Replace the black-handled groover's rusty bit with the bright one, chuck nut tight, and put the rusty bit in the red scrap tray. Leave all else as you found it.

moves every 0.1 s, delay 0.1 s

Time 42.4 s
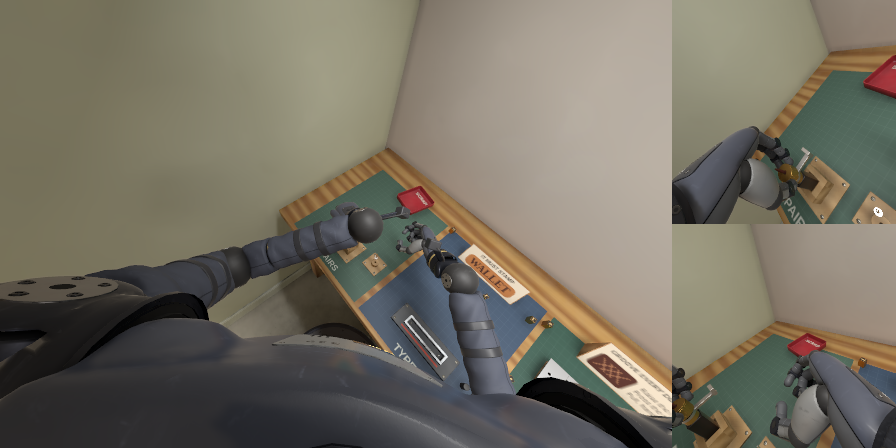C559 R550654329437568537550500587011t517528607i518566608m506543574r490540566l478539560e575628210 L512648335500600500530500405018t515471624i524439625m506437626r490457556l478458551e443620293 E512560

L500500500500511500500t500502500i500498500m500498500
L500500500500520500500t500503500i500497500m500497500
L500500500500533500500t500504500i500495500m500495500e465487511
L499500500500544500500t500505500i500493500m500494500r500500503l500501501
L499500500500549500500t500503500r500502506l501502505
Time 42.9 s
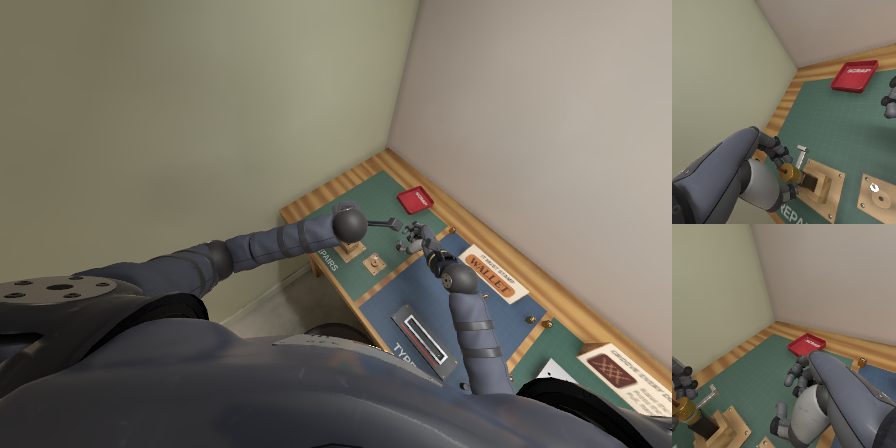C559 R550654329437568537550500587011t517528607i518566608m506543574r490540566l478539560e575628210 L512648335500600500490500400027t515475625i524434626m506433626r490457556l478458551e433617296 E512560

L500499500499550499500t500501500r500501504l500502504
L500499499499551499500r500502506l501501506
L500499499500550499500e472464522
L500500500500548499500r500502503l501500504
L500500501499546499500r500500502
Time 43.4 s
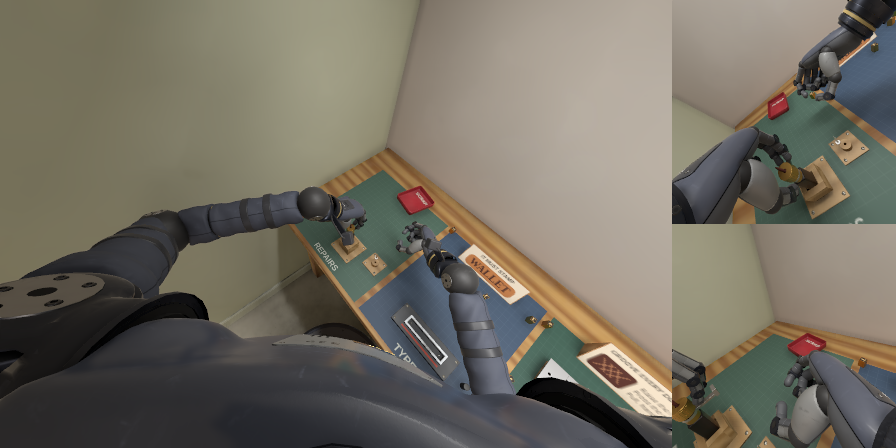C559 R550654329437568537550500587011t517528607i518566608m506543574r490540566l478539560e575627210 L512648334499600501414500449033t515477625i524430626m506429626r490459564l479461558e413601305 E512560

L500499501499544499500r500500502
L500499501499542499500
L501499501500543500500
L501499500500545500500
L501499500499547500500
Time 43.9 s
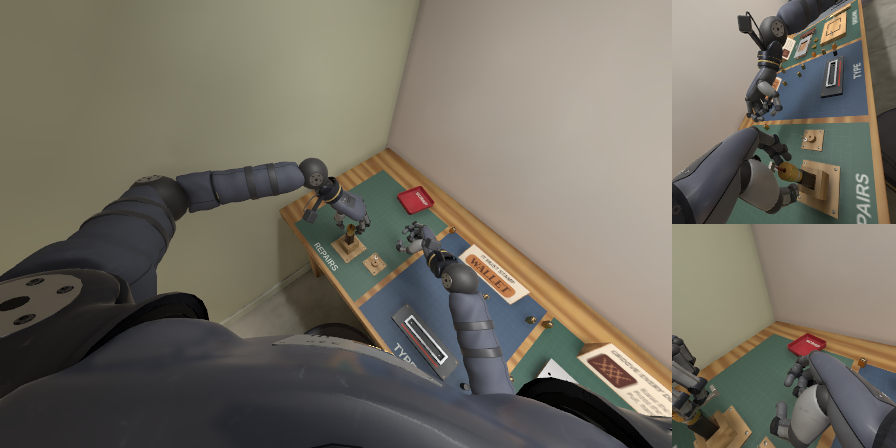C559 R550654329437568537550500587011t517528607i518566608m506543574r490540566l478539560e575628210 L512648335499600501404499529033t515477625i524430626m506429626r490460566l479461559e416588316 E512560

L501500500499549500500
L501500500500550499500e544493516
L501500500500550500500
L500499500500550500500
L500500499500550500500e546486510
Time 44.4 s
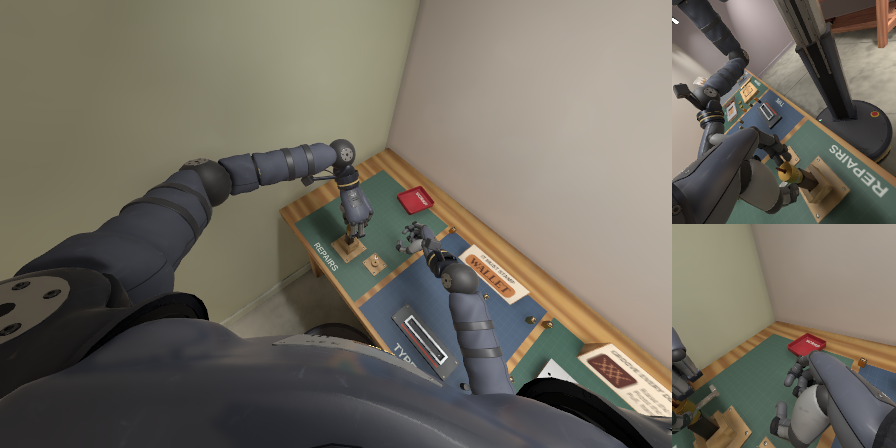C559 R550654329437568537550500587011t517528607i518566608m506543574r490540566l478539560e575628210 L512648335500600500466500594033t515477625i524430626m506429626r490460566l479461559e437586324 E512560

L500500500501550501500
L500500501501550501500
L500500500500546500500
L500500500500538500500e523490500
L500500500501526501500
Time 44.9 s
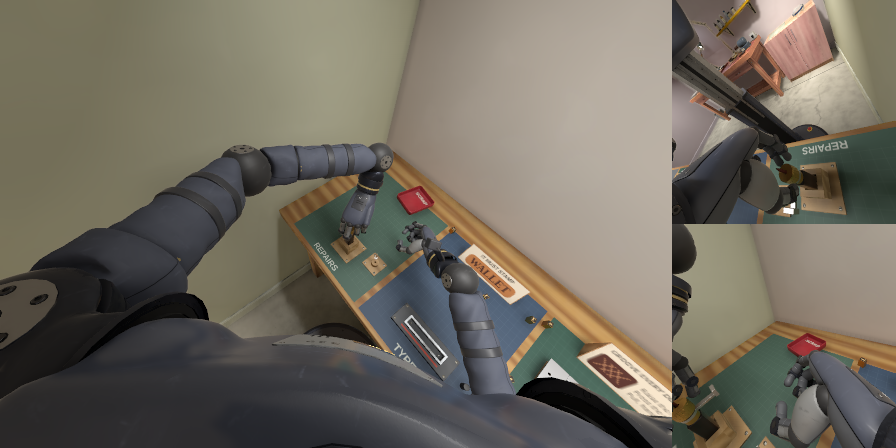C559 R550654329437568537550500587011t517528607i518566608m506543574r490540566l478539560e575628210 L512648335500600499552500585033t515477625i524430626m506429626r490460566l479461559e458580327 E512560

L499500500501513501500
hold
hold
hold
Lt500494500i500506500m500506500
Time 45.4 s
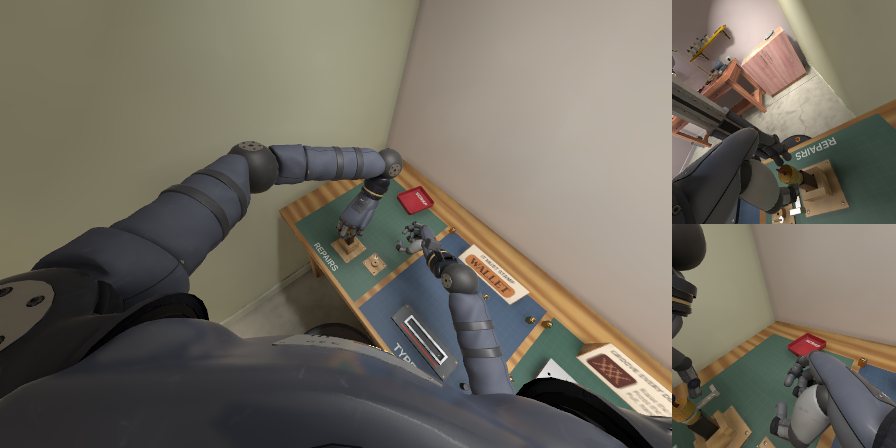C559 R550654329437568537550500587011t517528607i518566608m506543574r490540566l478539560e575628210 L512648335500600500567500575033t515477625i524430626m506429626r490460566l479461559e462578327 E512560

hold
Li500506500m500506500
L500500500500499500500t500495500i500506500m500506500
Lt500498500i500506500m500506500
Lt500500499i500504500m500501500
